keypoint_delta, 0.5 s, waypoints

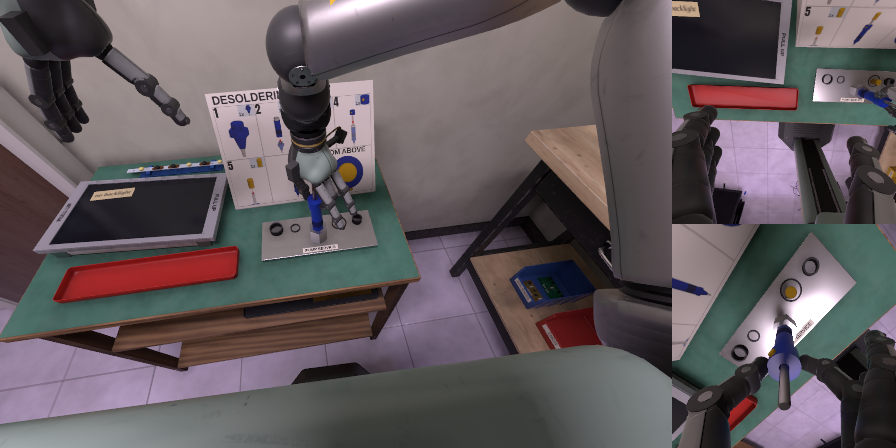R -45 418 370, 0 100 1, 80 0 -59, 27, tips 0 -23 144, 23 85 142, 0 22 146, -23 86 142. L -305 208 338, 0 100 0, 99 0 12, 126, tips 0 76 145, 23 -74 147, 0 -74 147, -23 -74 147. Camera 580, 0 81 59, 100 0 0

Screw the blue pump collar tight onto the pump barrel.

R499501500544500504456500496t500510497i500501499m500485495r500492503 L500500500500500500500500500
